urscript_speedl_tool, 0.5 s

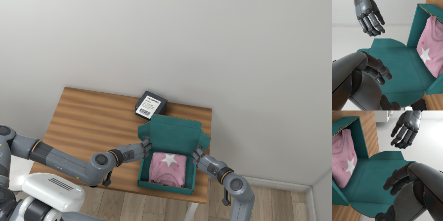R 242 1139 610, 10 60 80, -95 -19 26, 47, tips 16 15 123, 26 78 125, 6 79 125, -15 79 121. L -24 1139 648, 10 60 79, -98 19 -2, 47, tips 17 -15 123, 26 -78 125, 6 -78 125, -15 -78 121. Base. Camera 1323, 6 81 59, 100 -8 0

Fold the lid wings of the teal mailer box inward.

speedl(in_tool([-0.003, 0.011, 0.011, 0.01, -0.07, -0.43]), a=5) # right
rq_move(131) # right
set_thumb([0.000, 0.000, 0.000]) # right
set_index([0.000, 0.000, 0.000]) # right
set_middle([0.000, 0.000, 0.000]) # right
set_ring([0.000, 0.000, 0.000]) # right
speedl(in_tool([-0.002, -0.010, 0.011, 0.00, -0.05, 0.44]), a=5) # left
rq_move(132) # left
set_thumb([0.000, 0.000, 0.000]) # left
set_index([0.000, 0.000, 0.000]) # left
set_middle([0.000, 0.000, 0.000]) # left
set_ring([0.000, 0.000, 0.000]) # left
set_base([0.000, 0.000, 0.000])
